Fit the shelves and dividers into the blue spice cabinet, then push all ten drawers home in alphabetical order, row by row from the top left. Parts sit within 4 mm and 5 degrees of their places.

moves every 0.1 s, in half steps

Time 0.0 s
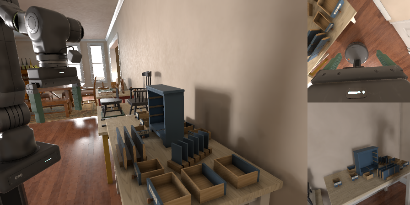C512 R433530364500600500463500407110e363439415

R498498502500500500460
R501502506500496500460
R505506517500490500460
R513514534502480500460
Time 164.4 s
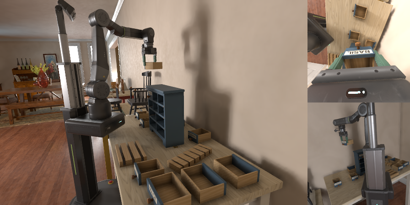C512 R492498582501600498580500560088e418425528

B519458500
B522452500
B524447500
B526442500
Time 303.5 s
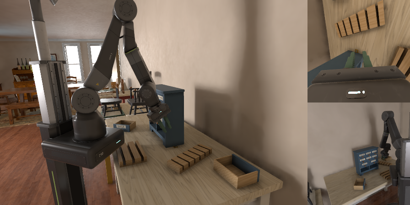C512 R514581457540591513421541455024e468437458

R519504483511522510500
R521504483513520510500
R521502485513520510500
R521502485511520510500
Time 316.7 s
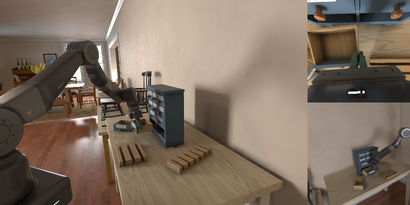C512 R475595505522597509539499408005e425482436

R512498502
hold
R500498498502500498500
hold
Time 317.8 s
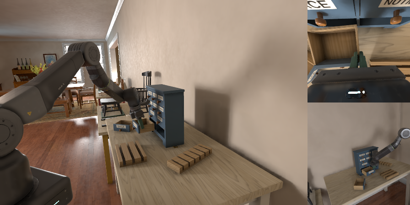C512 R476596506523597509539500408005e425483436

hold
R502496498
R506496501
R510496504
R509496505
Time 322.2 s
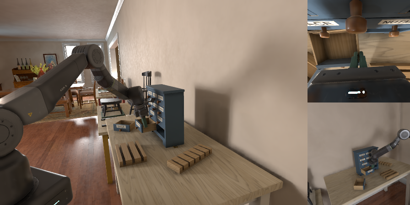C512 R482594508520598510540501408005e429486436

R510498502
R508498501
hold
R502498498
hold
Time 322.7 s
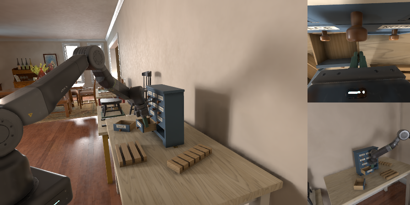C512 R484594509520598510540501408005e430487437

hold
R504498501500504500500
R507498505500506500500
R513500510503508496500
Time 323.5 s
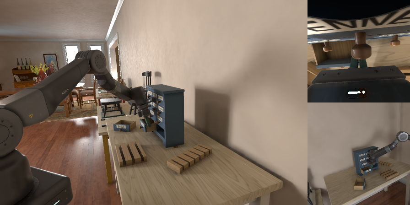C512 R488595512524596510533501406005e431491438

R504498499502500498500
hold
hold
R498498498500500500526
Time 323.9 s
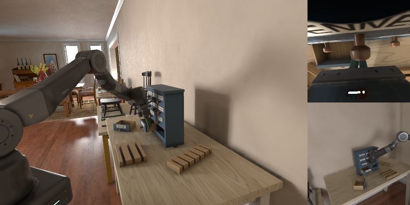C512 R488595512525596510533501406005e431491438

hold
hold
hold
hold
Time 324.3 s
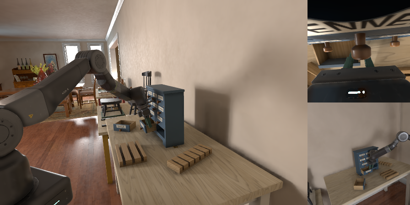C512 R488595512525596510533501406031e431491438

hold
R500496498
R496486497
R490474496
R481460495501500496500
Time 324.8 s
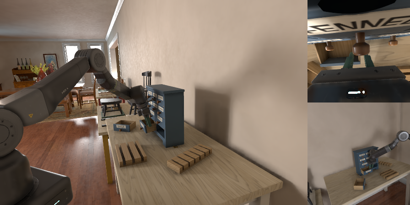C512 R487592511525596510533501406031e430489438

R472456498502500490500
R459472504505500479500
R450492510509502469500
R447504518511500465500
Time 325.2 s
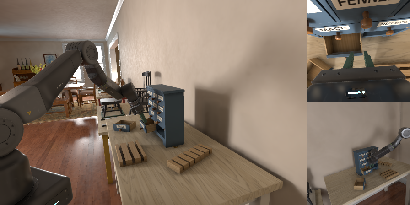C512 R479587512539591513532500405031e422482437

R452510521511500467500
R466526525507500479500
R481542531504500490500
R493548531
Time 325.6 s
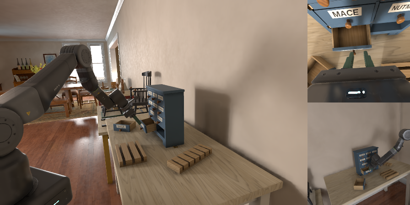C512 R471592518553583518533500405031e415487441

R498542528
R509526522
R520512515
R529502511
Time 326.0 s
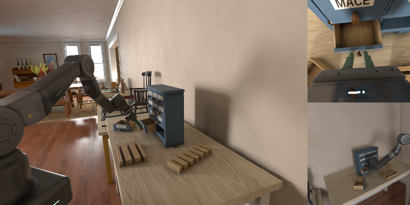C512 R473599524553583518532500405031e416496445

R533498509
R537494510
R537492510
R537492510
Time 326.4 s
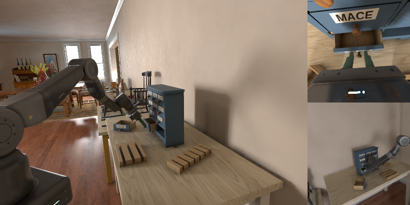C512 R480598526553583518533500405031e419500445

R539492510
R541494510
R537496510
R529496509
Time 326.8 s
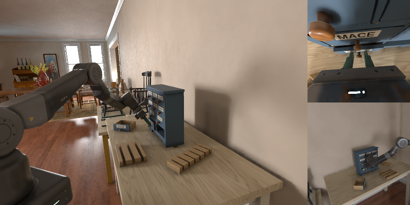C512 R488597529553583518533500405031e423505446

R520496503
R510500500
hold
hold
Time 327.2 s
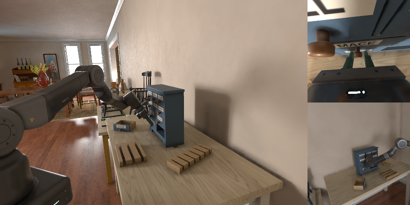C512 R491597530553583518533500405031e425507446

hold
R489494494
R475490492500498500493
R457484491500496500500
R442486495500492502500
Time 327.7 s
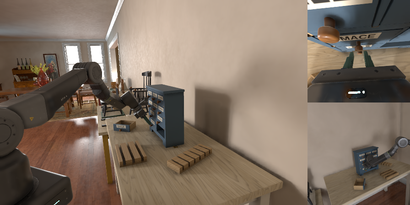C512 R486596529553583519534500406031e422502445

R421484514498478502500
R402488533495466503500
R387490547495456505500
R380488554497450506500
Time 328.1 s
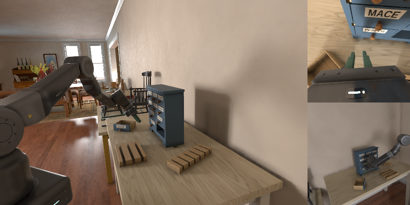C512 R469594534547584526550498414024e413496445

R374488557499448504500
R374490555502448502500
R376490554504450501500
R385492551504452501500
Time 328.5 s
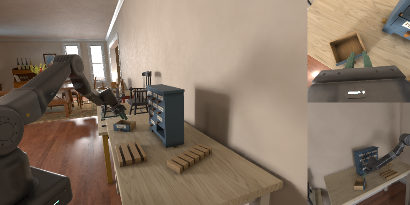C512 R439591548531585543582499442024e401494446

R400496545504458501500
R419504538506466499500
R445514528506476499500
R469524519502486500500
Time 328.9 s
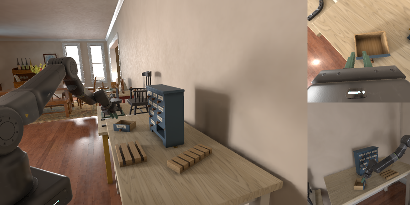C512 R420593556520583552594500465024e395497447

R492522513
R503520505
R506510501
R502502498
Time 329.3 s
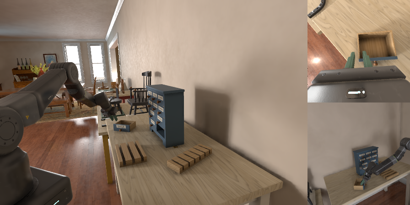C512 R420597559518583553595500467024e394502449

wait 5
R503498496
hold
hold
hold
R500502498
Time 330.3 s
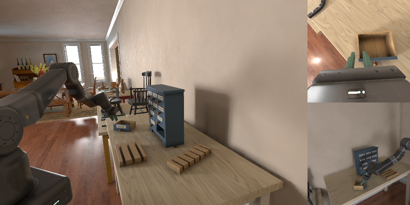C512 R420597559518583553594500467024e394502449

R502510500
R503524505502500498500
R507532509502502498500
R506538511
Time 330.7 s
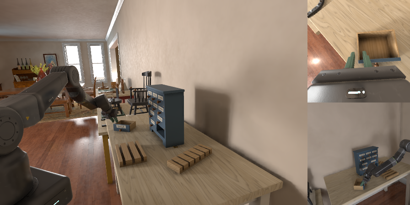C512 R420602560519583553594500467024e394507450

R504536511
R503528505
R504514503
R502504500
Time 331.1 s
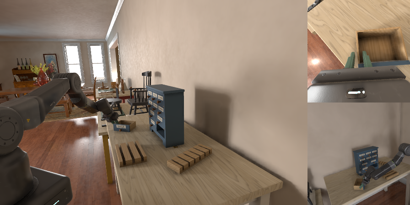C512 R421608562519582553594500466024e395515452

hold
hold
R501498496500500500476
hold
hold
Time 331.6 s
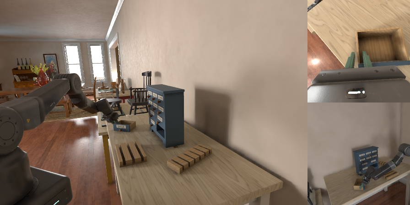C512 R421608562519583553594500466024e395515452

hold
hold
hold
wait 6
R500486498
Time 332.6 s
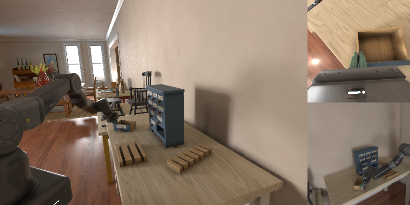C512 R421608562519583553594500466005e395515452

R502474498
R505462495500502500500
R510460487500504500500
R525466471498514500500
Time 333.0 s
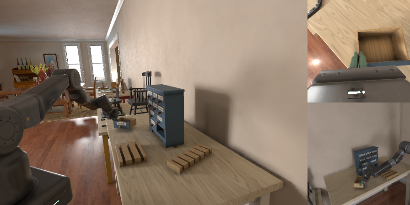C512 R422601561520583552593500464005e395509451

R544478450496524499500
R564484427496534501500
R579484411496542501500
R588486400496548499500
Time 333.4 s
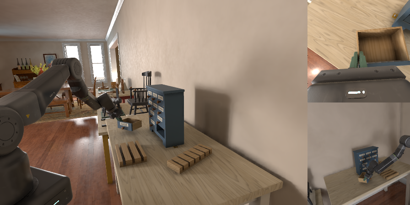C512 R437598545532585543580500440005e400498447

R589488395496548497500
R590488393499548496500
R588488392499546496500
R585490394501546496500
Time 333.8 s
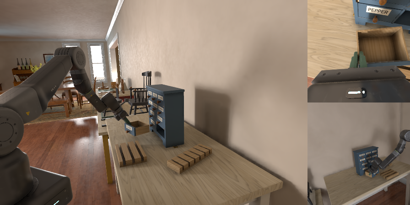C512 R456596523546584528555497417005e407487442

R585490398503544496500
R579494409505540497500
R572496428504534499500
R561498457502524498500
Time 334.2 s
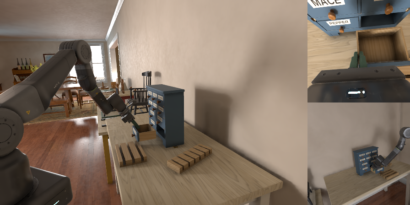C512 R472595506554583517530500405005e416481438

R554498480502514500500
R539498496
R526496504
hold
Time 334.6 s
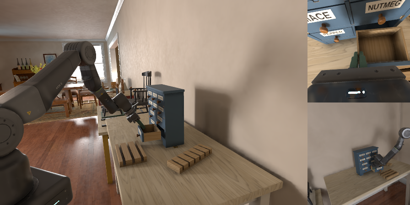C512 R479595506554583515526500404005e421482437

hold
R500498498
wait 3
R502498498
R506498499
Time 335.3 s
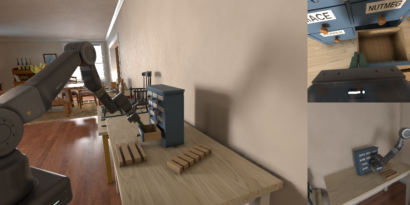C512 R479595506554583515526500404005e421483437

R510500500
R512500500
R510498502
R510498502
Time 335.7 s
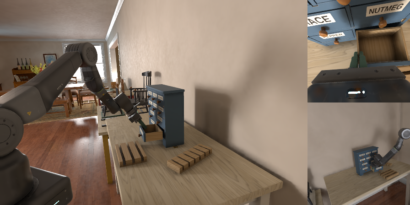C512 R482595506554583515526500404005e422484438

R510498502
R508498503
R507496505
R508498503
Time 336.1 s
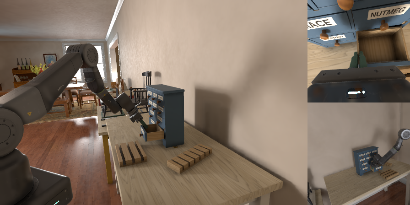C512 R484595508554583515526500404005e423485438

R510498502
R510498502
R508498501
R504498499
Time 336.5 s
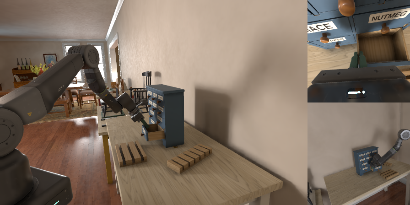C512 R485595508554583515526500404005e424486438

hold
hold
R507498497498498498500
R512498498498496498500
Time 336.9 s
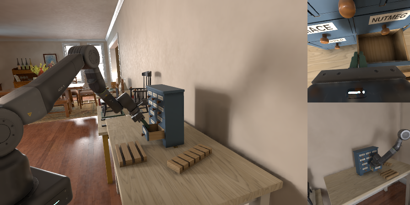C512 R487595508555582515527500404005e424486438

R522498499500492500500
R530498501500488500500
R538500504
R537500508
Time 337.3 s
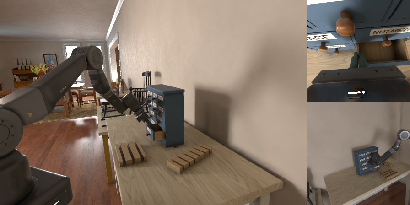C512 R493596509553583518533500406005e428487438

R529498507
R517496505
hold
R502498498
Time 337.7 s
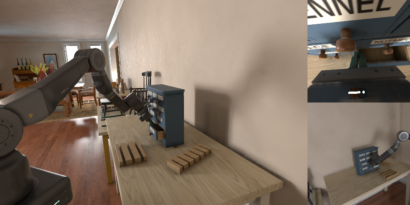C512 R497596511554582518533500406005e430490438

R500498498
hold
hold
hold
R500498498500500500525
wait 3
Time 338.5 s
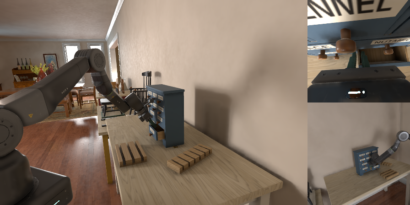C512 R497596511553583518533500406025e430490438

hold
hold
R497494495
R495482495
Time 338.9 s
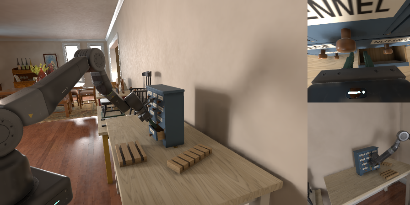C512 R497595511554582518533499406030e430490438

R489468492
R482458487
R471460475
R464478460
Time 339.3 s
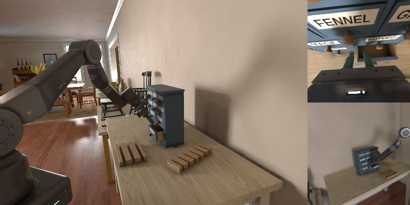C512 R492587507554582518533500406030e427482435

R459494449
R462502447
R473512449
R493530456
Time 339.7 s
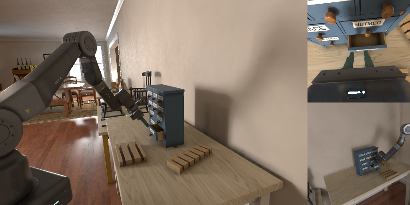C512 R485589496554582518533500406030e425474431

R508542463
R515544468
R518532476
R524520488
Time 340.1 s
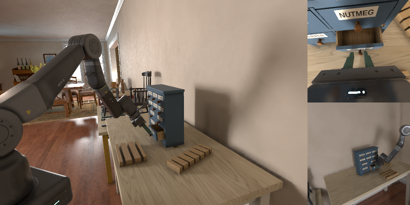C512 R488597491554583518533500405030e429477431

R529508498
R529500507
R533496509
R535496510
